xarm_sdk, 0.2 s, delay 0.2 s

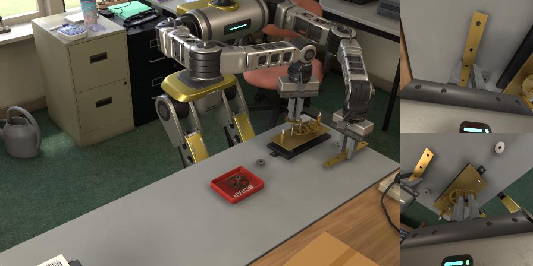R 420 -37 897, 0 -1 -100, -54 -84 0, 11. L 560 57 798, 0 0 -100, -100 0 0, 22. Base. Camera 1232 -1039 1634, -66 52 -54, 62 79 0
right.set_servo_cartesian([420.2, -37.0, 896.7, 179.8, -0.3, -32.5])
right.set_gripper_position(86)
left.set_servo_cartesian([560.4, 57.3, 798.1, -179.9, 0.1, -89.9])
left.set_gripper_position(168)
base.move(0.0, 0.0, 0.0)

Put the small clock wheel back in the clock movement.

right.set_servo_cartesian([421.5, -37.4, 890.2, 180.0, 0.2, -32.5])
right.set_gripper_position(0)
left.set_servo_cartesian([560.1, 57.2, 798.9, -179.9, 0.1, -89.8])
left.set_gripper_position(1)
